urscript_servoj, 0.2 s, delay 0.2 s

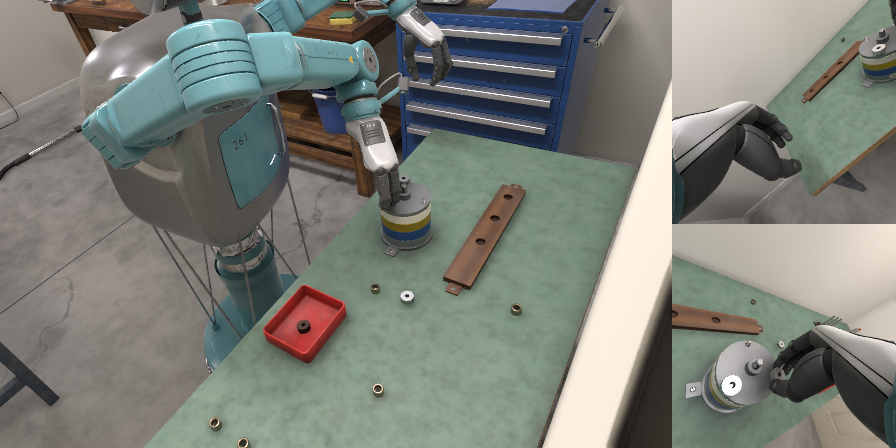R joints 130 12 -116 106 91 -95 143, 487 -108 107, 0 0 -100, 54 -84 0, 15, tips 14 32 124, 24 62 125, 7 62 125. L joints 120 66 -91 129 78 -74 52, 470 230 169, 0 0 -100, -97 25 0, 30, tips 15 -24 125, 23 -70 126, 6 -69 125. Torso joints 235. Base. Camera 722 -700 606, -38 66 -65, 91 39 -14
servoj([2.2722, 0.2165, -2.0294, 1.8541, 1.5952, -1.6525, 2.5021]) # right
rq_move(215) # right
set_thumb([0.014, 0.032, 0.124]) # right
set_index([0.024, 0.062, 0.125]) # right
set_middle([0.007, 0.062, 0.125]) # right
servoj([2.0895, 1.1590, -1.5855, 2.2562, 1.3582, -1.2903, 0.9040]) # left
rq_move(176) # left
set_thumb([0.015, -0.024, 0.125]) # left
set_index([0.023, -0.070, 0.126]) # left
set_middle([0.006, -0.069, 0.125]) # left
set_torso([0.235])
set_base([0.000, 0.000, 0.0000])

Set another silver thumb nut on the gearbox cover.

servoj([2.1887, 0.0847, -2.0452, 1.4746, 1.9386, -1.8531, 2.9398]) # right
rq_move(253) # right
set_thumb([0.015, 0.034, 0.123]) # right
set_index([0.023, 0.060, 0.124]) # right
set_middle([0.007, 0.061, 0.125]) # right
servoj([2.0897, 1.1602, -1.5850, 2.2575, 1.3587, -1.2897, 0.9044]) # left
rq_move(174) # left
set_index([0.023, -0.070, 0.125]) # left
set_middle([0.006, -0.070, 0.125]) # left
